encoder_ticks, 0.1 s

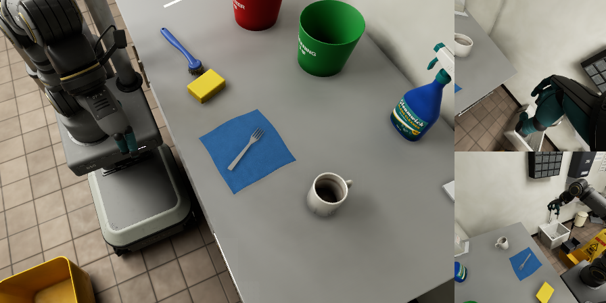R joints -14 -2 6 66 -8 79 12, 439 126 334, 1 0 -100, 99 12 1, 24, tips 13 13 91, 13 63 92, 5 37 62. Torso joints 472. Camera 784 173 842, -45 17 -88, 40 92 -2
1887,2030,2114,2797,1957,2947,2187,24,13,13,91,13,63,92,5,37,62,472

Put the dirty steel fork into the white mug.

1851,1973,2157,2976,1946,2829,2232,13,14,22,91,14,58,92,5,36,63,472
